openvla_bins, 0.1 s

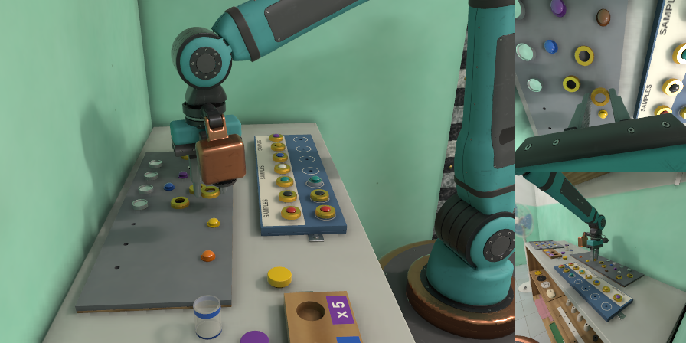R -83 27 811, 2 91 42, 96 -13 25, 32. Camera 414, -2 -91 -42

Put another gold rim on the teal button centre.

145 123 133 128 133 130 0
